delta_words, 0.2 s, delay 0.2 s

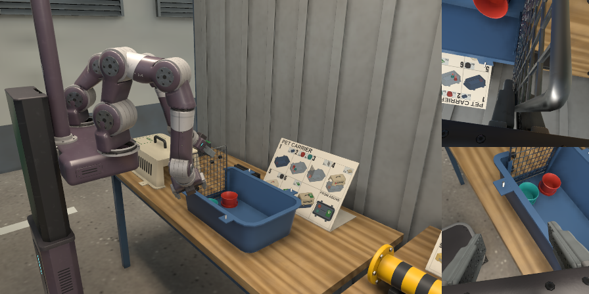R -111 552 1094, 5 71 71, 93 -29 22, 88. L -47 536 1424, 59 67 45, -60 0 80, 10. Base. Camera 780, 0 33 94, 100 0 0

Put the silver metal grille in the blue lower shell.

R right 0 L left 1 up 1 tipaway 0 open 22 B500500500
